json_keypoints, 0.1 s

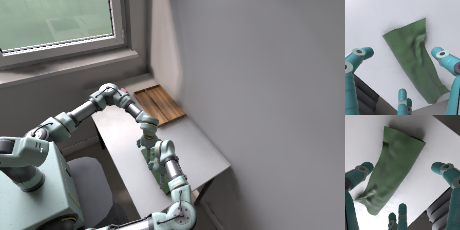R 480 -66 868, 0 0 -100, -100 -1 0, 112, tips 0 -64 147, 55 32 147, -55 32 147. L 484 87 869, 0 0 -100, 100 1 0, 112, tips 0 64 147, 55 -32 147, -55 -32 146. Base. Camera 222 -406 1788, 42 53 -73, 85 -52 11
{"right": {"points": [480.1, -65.7, 987.8, 546.1, -65.4, 867.9, 414.5, -66.1, 867.7], "thumb": [0.0, -64.0, 146.6], "index": [55.0, 32.0, 146.6], "middle": [-55.0, 32.2, 146.9]}, "left": {"points": [484.2, 86.5, 989.2, 550.3, 87.2, 869.3, 418.5, 86.0, 869.1], "thumb": [0.0, 63.8, 146.8], "index": [55.2, -32.2, 147.0], "middle": [-55.4, -32.0, 146.5]}, "base": [0.0, 0.0, 0.000]}

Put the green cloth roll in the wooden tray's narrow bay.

{"right": {"points": [479.9, -66.0, 984.7, 545.2, -65.5, 864.8, 414.8, -66.4, 864.7], "thumb": [0.0, -63.0, 146.6], "index": [55.0, 31.1, 146.6], "middle": [-55.0, 31.2, 146.9]}, "left": {"points": [484.1, 86.6, 984.9, 549.0, 87.1, 864.9, 419.1, 86.2, 864.9], "thumb": [0.0, 62.8, 146.8], "index": [54.2, -31.2, 147.0], "middle": [-54.4, -32.0, 146.5]}, "base": [0.0, -0.1, 0.000]}
